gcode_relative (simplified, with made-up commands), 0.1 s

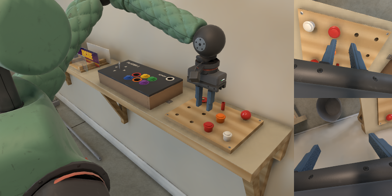R 657 -341 319, 0 0 -100, 0 100 0, 110. L 565 -19 103, 0 1 -100, -7 100 1, 30. Camera 60 -426 491, 50 72 -49, 80 -60 -7

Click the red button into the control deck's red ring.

T1 G91 G1 X0.1 Y0.1 Z0.0
T2 G91 G1 X-0.7 Y-8.1 Z-3.0
